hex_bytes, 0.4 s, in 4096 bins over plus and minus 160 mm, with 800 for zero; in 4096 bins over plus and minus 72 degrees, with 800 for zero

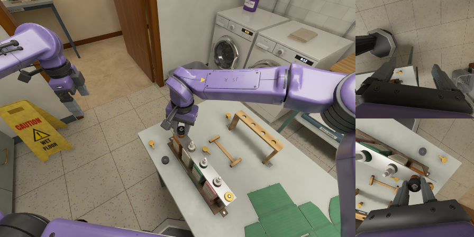R 14 473 326, 0 100 0, -94 0 34, 32. L -342 393 389, 0 100 0, -18 0 98, 93. Base. Camera 649, 0 78 62, 100 0 0

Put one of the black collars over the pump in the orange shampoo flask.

7FF7F38238008007E2C3580080080080080080001D800800800
